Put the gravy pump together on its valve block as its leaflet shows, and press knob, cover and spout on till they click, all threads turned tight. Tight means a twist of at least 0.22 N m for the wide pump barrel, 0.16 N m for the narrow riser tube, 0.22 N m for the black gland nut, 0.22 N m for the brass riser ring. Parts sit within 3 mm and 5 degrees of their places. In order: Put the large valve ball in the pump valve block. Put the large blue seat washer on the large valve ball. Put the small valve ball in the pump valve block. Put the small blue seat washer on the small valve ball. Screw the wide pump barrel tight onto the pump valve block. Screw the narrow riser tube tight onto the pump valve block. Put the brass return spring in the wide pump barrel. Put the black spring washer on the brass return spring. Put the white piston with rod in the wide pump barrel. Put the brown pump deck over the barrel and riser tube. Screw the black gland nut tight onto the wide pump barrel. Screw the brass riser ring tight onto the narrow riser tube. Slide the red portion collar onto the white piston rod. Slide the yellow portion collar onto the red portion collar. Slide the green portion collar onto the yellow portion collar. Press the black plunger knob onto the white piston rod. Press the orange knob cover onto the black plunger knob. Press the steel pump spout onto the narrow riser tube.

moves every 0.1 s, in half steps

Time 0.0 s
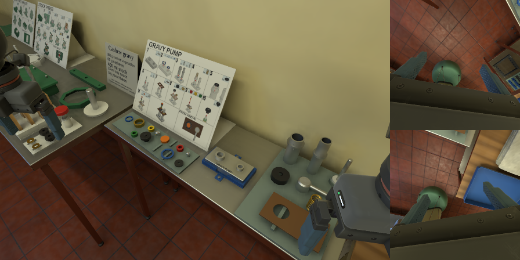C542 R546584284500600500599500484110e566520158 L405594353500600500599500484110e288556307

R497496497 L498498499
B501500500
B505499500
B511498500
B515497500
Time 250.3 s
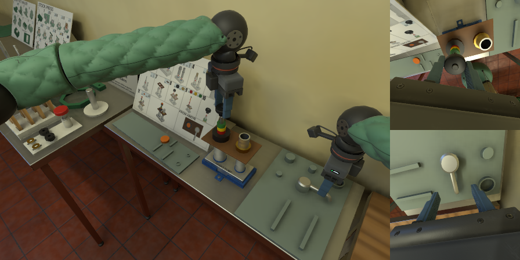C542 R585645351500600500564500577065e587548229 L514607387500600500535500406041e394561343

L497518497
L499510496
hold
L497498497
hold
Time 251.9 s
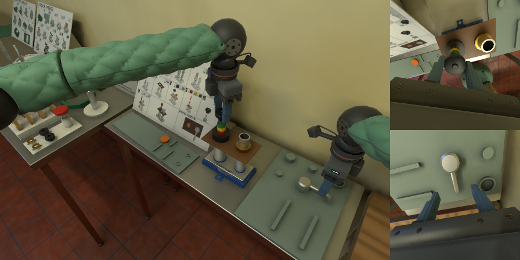C542 R585645350500600500564500577065e587548230 L514610386500600500535500406040e394563343

hold
hold
L498514499
L498506499
L498504499
hold
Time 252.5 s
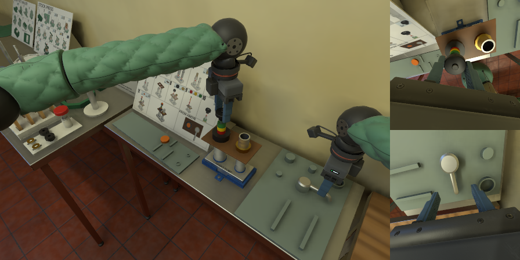C542 R585645351500600500564500577065e587548230 L515610387499600500534500406040e395563343

hold
L495492497502500500504e520500491
L495480497e520494489
L497468497e528494487
L497462497e527492485
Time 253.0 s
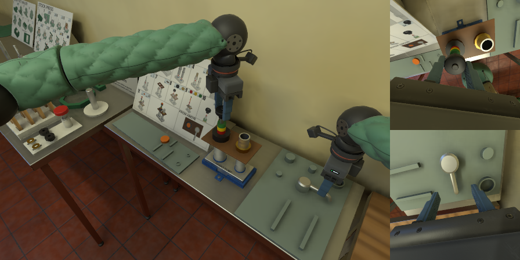C542 R585645351500600500564500577065e587548229 L514608387500600500534500406040e394561343

L497466497e527492485
L495476497
L496486499
L498490499
hold
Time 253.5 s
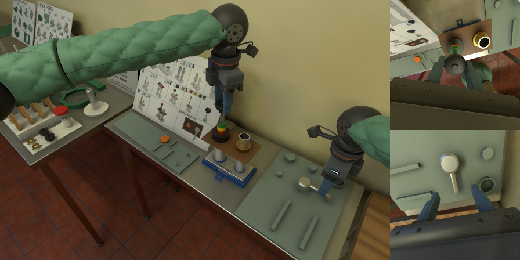C542 R585645351500600500564500577065e587548229 L514603387500600500534500406040e395558343

hold
L497504497
L498520499
L498532499
L498532499
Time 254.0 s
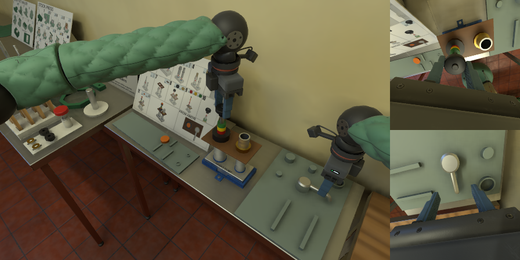C542 R585645351500600500564500577065e587548229 L514607386500600501534501406040e394561343

L498518499
hold
hold
hold
L497498497500500498510
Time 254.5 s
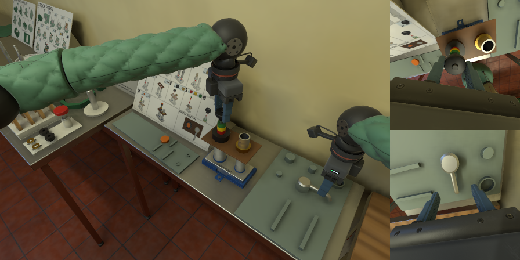C542 R585645351500600500564500577065e587548229 L514610386500600501534501406040e394563343

hold
hold
L498496499
hold
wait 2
L497476497
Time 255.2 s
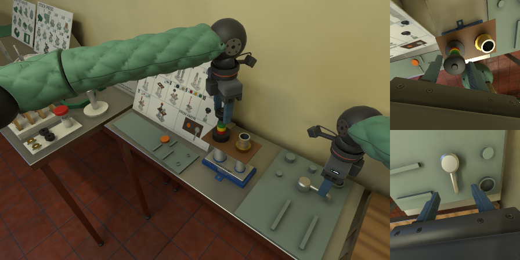C542 R585645351500600500564500577065e587548230 L514610387500600500534500406050e394563343

L494452499
L483426504e521464487
L468416512500494500500
L445450526500462500500
L426508534500430500500
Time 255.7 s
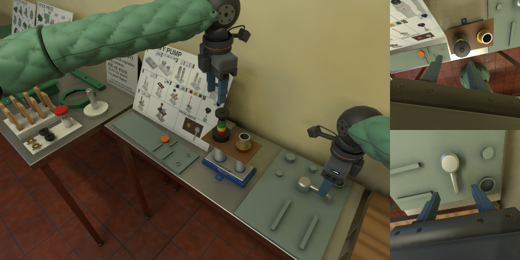C542 R585645351500600500563500577065e587548230 L508595390500600500546500411050e389554344

L418550543500424500500e450536524
L421572540498434500500e452546522
L426580536500438500500e455546519
L426580534500440500500
L424578535500442500500
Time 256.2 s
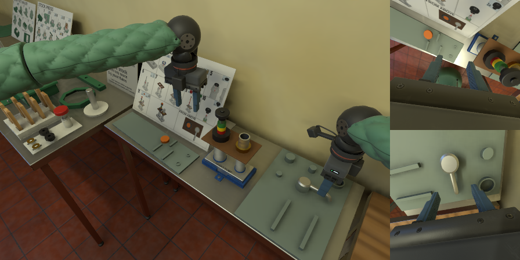C542 R585645351500600500564500577065e587548229 L487614401500600500590500457050e369563352

L424580535500446500500
L428584534500448500500e467552510
L432588533500448500500e471554507
Re496506519 L443590528500452500500e481556505
L456592521500458500500e492558500
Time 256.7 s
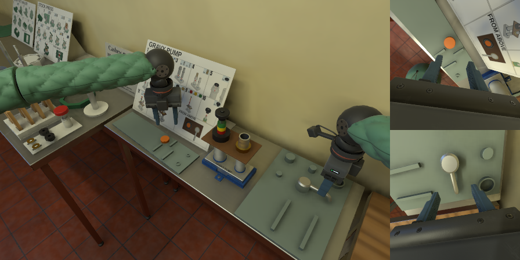C542 R585645351500600500564500577065e588548229 L469639411500600500600500506050e354576355

L472572511500474500500e501550498
L486546503e514536497
L494522499
L498504499
hold
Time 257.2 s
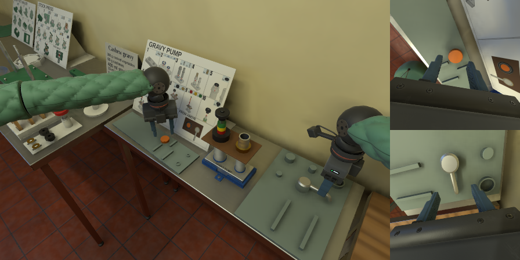C542 R585645351500600500563500577065e588549229 L465651413500600500598500517050e352582355

hold
L498496499502500500496
hold
hold
hold
L498498499
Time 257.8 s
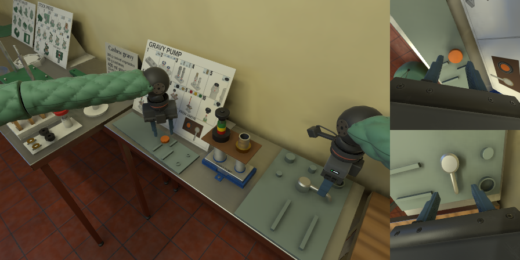C542 R585645351500600500563500577065e588549229 L465651413500600501598500517046e351582355

L498512499
L500526498
L500532500
L498530499
L497516497
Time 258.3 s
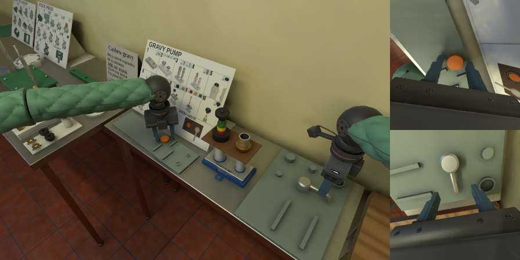C542 R585645351500600500564500577065e588549229 L465659413500600500598500517046e352587355

hold
hold
L498496499
L498498499500500500484
hold
hold
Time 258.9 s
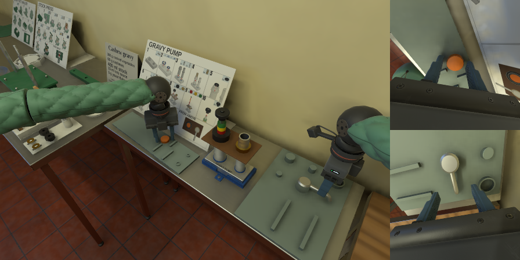C542 R585645351500600500564500577065e588549229 L465659413500600500598500517041e352587355

hold
hold
hold
L498478499500500498496
L500454498e518484500
L501426496500500500500e523466501
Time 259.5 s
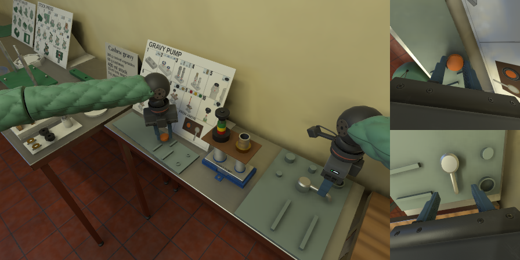C542 R585645351500600500564500577065e588549229 L465656413500600500598500517033e352584355

L503402495e522460499
L508388492e529458499
L514386488e534452496
L525392484e541454492
L534396479e553462491
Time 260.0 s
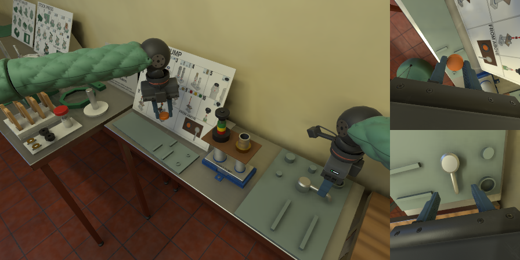C542 R585645351500600500564500577065e588549229 L469626411500600500599500517033e354569355

L547400472500506500500e565462488
L559416465500512500500e576466484
L576434457500516500500e594474479
L587450450500518500500
L590464447500518500500
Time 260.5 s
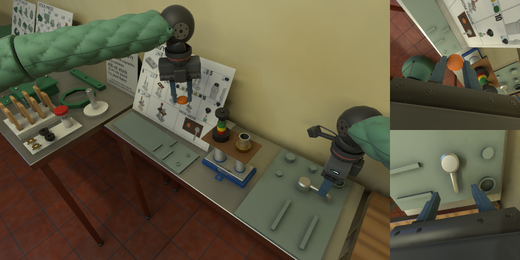C542 R585645351500600500564500577065e588549229 L488606401500600500600500506033e371559351

L592470447500516500500
L590472447502514500500e610496463
L585474451502514500500e605492458
L563478462500510498500e586498463
L541486474500506498500
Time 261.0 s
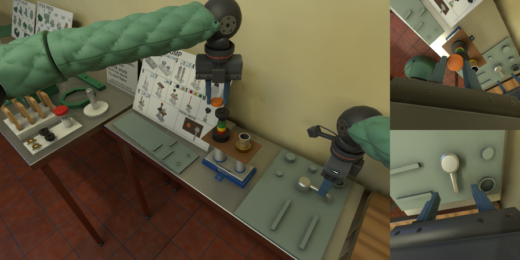C542 R585645351500600500563500577065e588548229 L511600389499600500600501493033e392555343

L516492488
hold
L496496499
hold
L499498496
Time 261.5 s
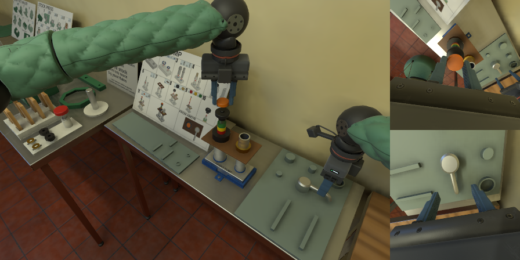C542 R585645351500600500564500577065e588549229 L514598387500600500600500492033e395555342

L500506498
L498514499
L496518499
L496516499
L497514497
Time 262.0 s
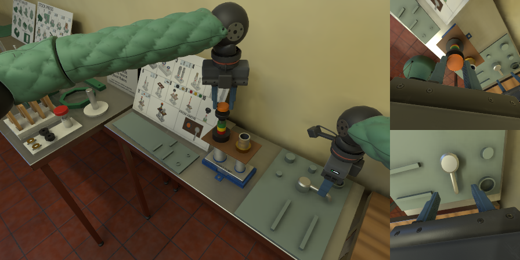C542 R585645351500600500564500577065e588549229 L515603387500600500600500492033e395558342

L497514497
hold
hold
hold
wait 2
L497498497500502500490
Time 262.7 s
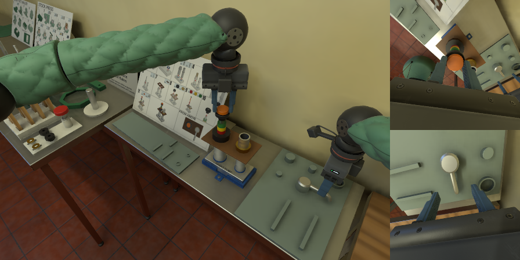C542 R585645351500600500564500577065e588549229 L515605387500600500600500492033e395559343

hold
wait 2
L498500499
L498506499
L498512499
L496518499
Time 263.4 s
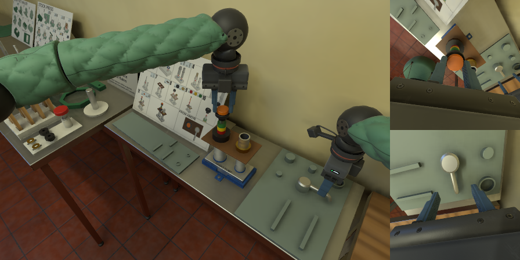C542 R585645351500600500564500577065e588549229 L515605387500600500600500491033e395559343

L498522499
L498522499
hold
L498518499
R498496499 L498514499
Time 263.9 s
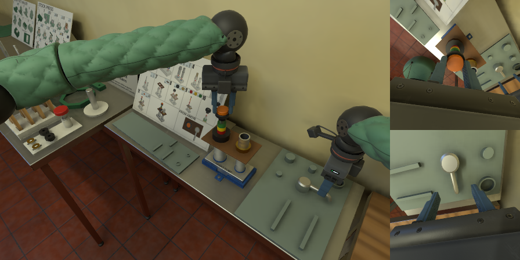C542 R585645351500600500564500577065e587549230 L515606387500600500600500491033e395560343

L498504499
L498500499
hold
hold
L495488497502500500504
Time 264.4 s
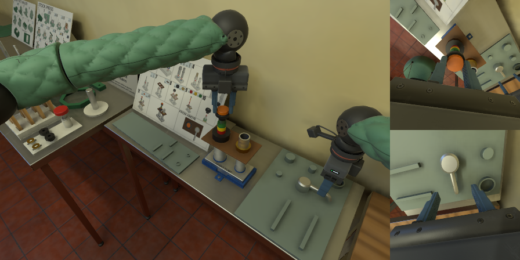C542 R585645351500600500563500577065e588549230 L515606387500600500600500491033e395560342

L495476497e524492488
L497466497
L497464497
L497470497
L498476499
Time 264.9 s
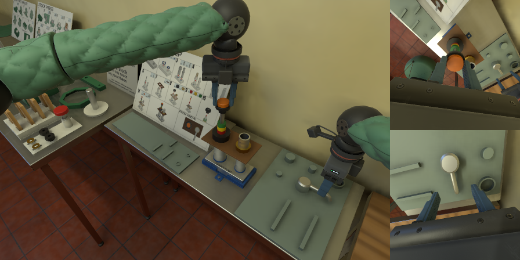C542 R585645351500600500564500577065e588548229 L515599387500600500600500491033e395556342

hold
hold
hold
hold
L497504497
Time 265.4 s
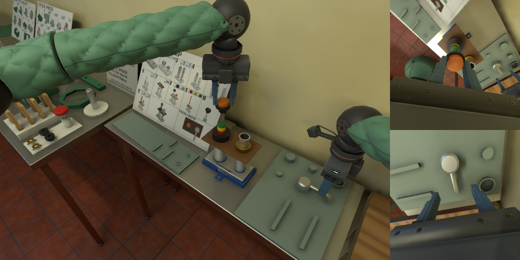C542 R585645351500600500563500577065e588548229 L515599387500600500600500491033e395555342

L497520497
L496532499
L496532499
L498518499
hold
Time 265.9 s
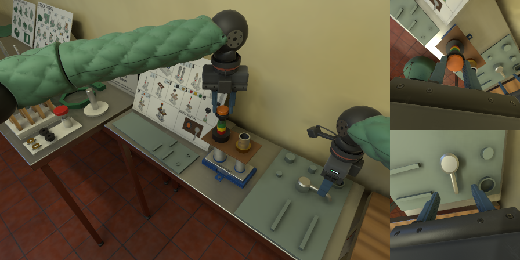C542 R585645351500600500564500577065e588548229 L515606387500600500600500491033e395560343

hold
hold
hold
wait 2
L495498497
hold
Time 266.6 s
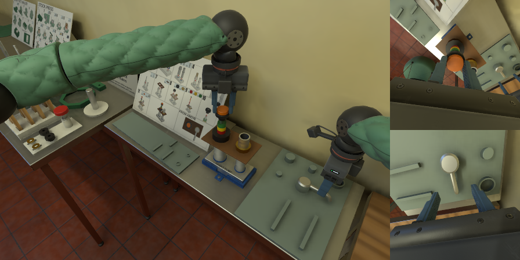C542 R585645351500600500564500577065e588548229 L515606387500600500600500491033e394560343

hold
hold
L498498499500500500510
hold
hold
hold
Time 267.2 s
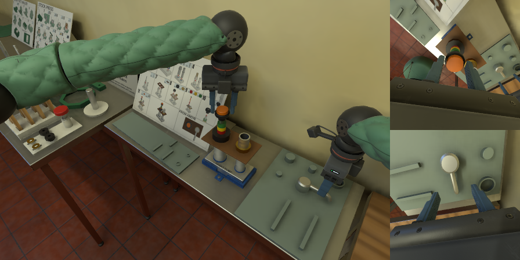C542 R585645351500600500564500577065e588548229 L514606387500600500600500491043e394560343

L497496497
hold
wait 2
R489496505500500500490 L493476498e524494488
R477496514e483478547 L484456500500502500500e514482490
R465494525e474464564 L448454504500514500500e473486509
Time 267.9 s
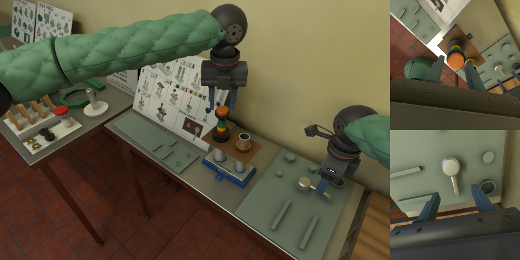C542 R583645352500600500564500577055e586546232 L513602387500600500600500490043e393556343

R459492533e475472566 L409468508500526500500e432498525
R461494528 L386490513500528498500e410512534
R471496517 L380510515500528498500e399518533
R487498507 L383522512498528500500
L385524509499528502500
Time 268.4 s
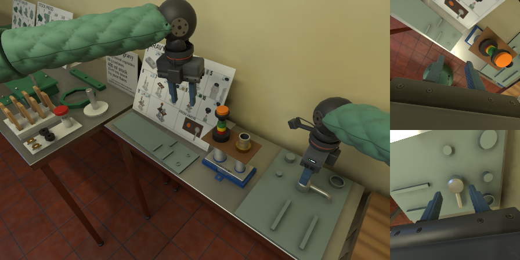C542 R575644359500600500564500577055e583541240 L488600390501600501595499468043e363557352

L382526512500530502500
L380526513500530500500e400528512
L380526513498530500500e405524507
L390522512498526500500e420524503
L416518508498520500500
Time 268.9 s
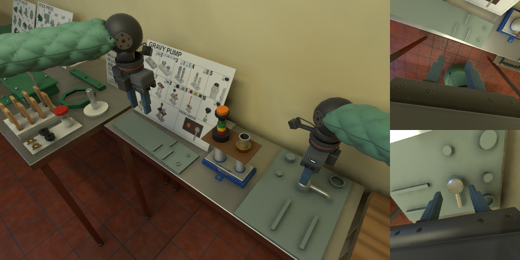C542 R575645359500600500563500577055e583541240 L453608395500600501581500441043e332562355

L443510503500514500500
L473504500500508502500
hold
hold
hold
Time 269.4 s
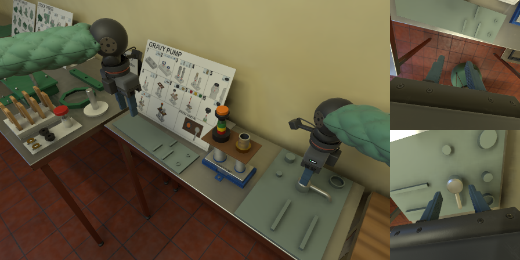C542 R575645359500600500564500577055e583541240 L446610395500600500576501435043e325564355

L496496499
hold
R499494496
R499494496
hold
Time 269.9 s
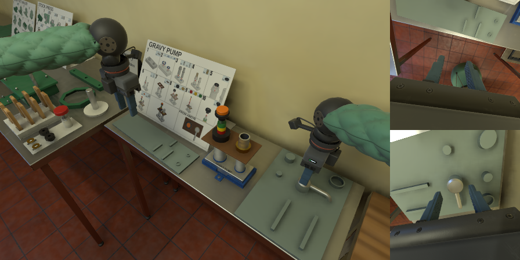C542 R575645359500600500563500577055e583541240 L445610395500600500576501436043e325564355

hold
hold
R498510499
R498526499
R500534498
R500536498e488506536
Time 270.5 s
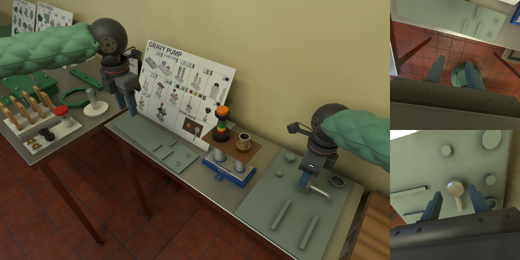C542 R575649359500600500563500577055e583543242 L445610395500600500576501436043e325564355

R497536497e482494544
R498524499502502500500e485496539
R498512499
R499502496500500500500
hold
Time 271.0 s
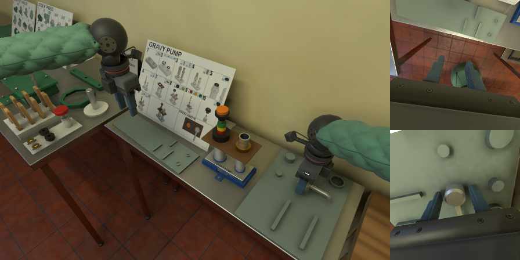C542 R575657359500600500564500577055e581541246 L445610395500600500576501435043e325564355

hold
R499496496500500500476
hold
hold
R498494499
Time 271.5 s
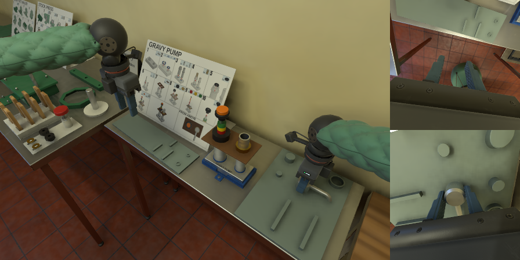C542 R575657359500600500564500577039e581541245 L445610395500600500576501436043e325564355

hold
hold
hold
R498494499500500500490
hold
hold
R499496496
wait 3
R498476499
R498456499
R497436497
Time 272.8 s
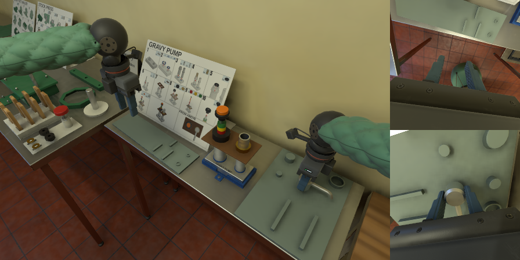C542 R575653359500600500564500577039e581540244 L445610395500600500576501435043e325564355

R495422497500502498500
R486406501500508498500
R473398507500520500500
R452406514500552500500
R431422521498582500500
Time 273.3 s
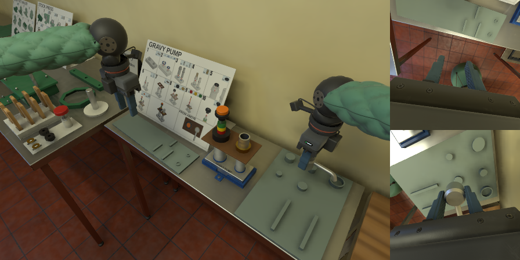C542 R569629361500600501579499562039e579530240 L445610395500600500576501436043e325564355

R412434528498590500500
R400438530500586500500
R395444532500580500500
R396450529500574500500
R402456528500582500500
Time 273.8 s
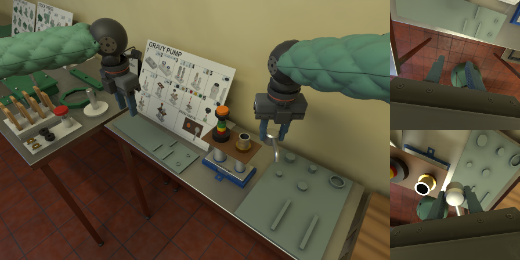C542 R543614370501600500599499487039e565512252 L445610396500600500576501435043e325564355

R413466525500588502500
R438480517502572501500e462486548
R467494508502548500500e497524532
R490500500500526500500e510534524
hold
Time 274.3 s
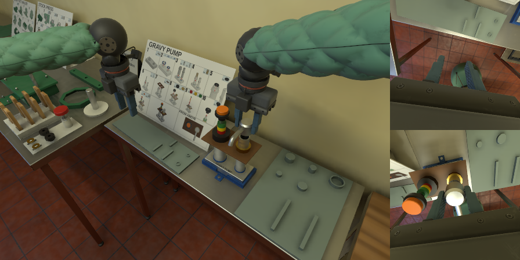C542 R530611374500600500577500436039e559507259 L445610395500600500576501436043e326564355

hold
hold
hold
hold
hold
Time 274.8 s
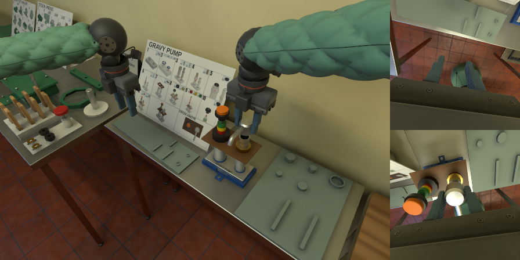C542 R529611374500600500577500436039e559507259 L445610395500600500576500436043e325564355

R501498498
R500498498
hold
hold
R497502497
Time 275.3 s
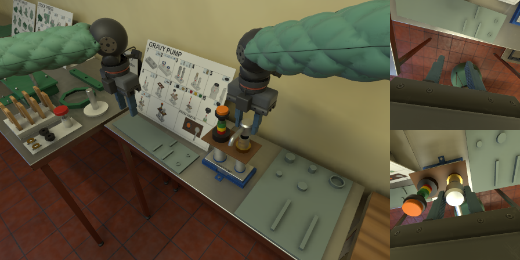C542 R530611374500600500577500436039e559507259 L445610395500600500576501435043e325564355

R497512497
R498516499
R498516499
R498514499
R497512497
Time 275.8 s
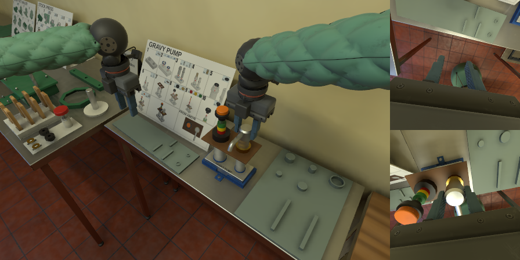C542 R530616374500600500577500436039e559509260 L445610395500600500576501435043e325564355

R497506497
hold
hold
hold
R498504499
R498512499
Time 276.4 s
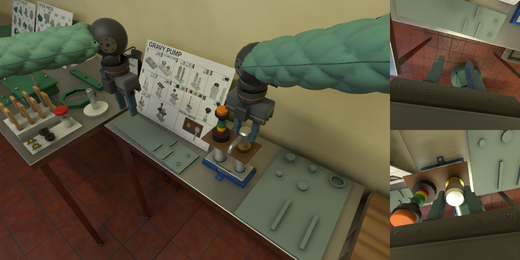C542 R530619374500600500577500436039e559510261 L445610395500600500576501436043e325564355

hold
R500498498
hold
hold
R500498498500500500510
R498498499500500500507
